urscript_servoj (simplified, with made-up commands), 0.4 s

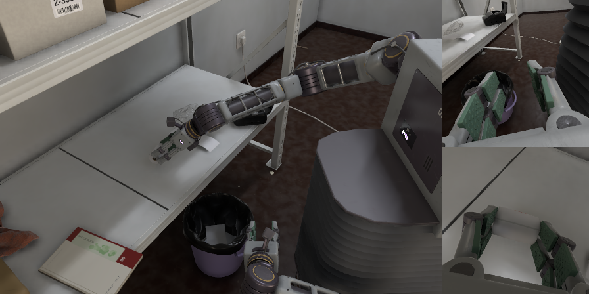R joints 37 46 -47 91 20 -60 -116, 735 -346 526, 70 -17 -69, -34 -93 -11, 64. L joints 4 11 -15 100 79 -90 110, 436 -3 513, -20 -90 -38, -98 16 13, 47. Torso joints 25. Camera 580 620 1357, -3 -76 -65, -100 5 0
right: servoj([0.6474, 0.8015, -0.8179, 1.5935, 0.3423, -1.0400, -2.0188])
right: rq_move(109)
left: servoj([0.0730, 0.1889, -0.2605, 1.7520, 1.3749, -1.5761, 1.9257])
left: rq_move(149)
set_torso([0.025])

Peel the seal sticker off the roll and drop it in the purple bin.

right: servoj([0.5127, 1.0279, -0.8119, 1.8445, 0.5082, -0.7936, -2.1376])
right: rq_move(134)
